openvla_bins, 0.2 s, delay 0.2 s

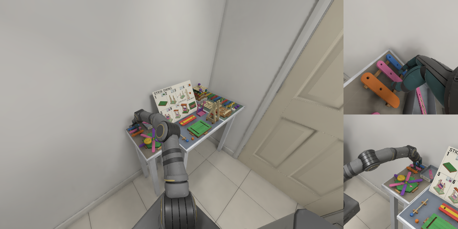R -278 108 908, 0 80 60, -64 -46 62, 17, tips 13 19 104, 12 60 105, 6 37 63. Base. Camera 1440, 0 -80 -60

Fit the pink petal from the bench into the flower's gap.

128 128 128 128 128 128 54 128 128 128 128 128 128 128 128 128 128 128 128
